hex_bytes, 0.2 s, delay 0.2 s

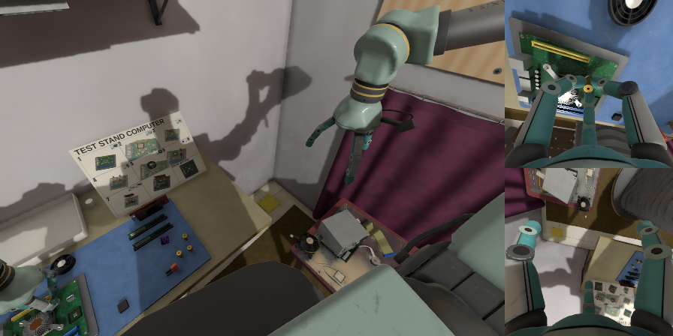R 220 329 373, 0 100 0, -90 0 -43, 142, tips 0 -82 147, 71 41 147, -71 41 147. L -528 612 122, 0 100 0, 3 0 100, 9, tips 0 12 146, 11 -7 146, -11 -6 146. Base. Camera 1474, 0 71 70, 100 0 0

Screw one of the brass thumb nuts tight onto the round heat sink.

8008008008008008000008008008008008008008008008007FA8008017F9808D83FFF800800800800800800800800800800800800
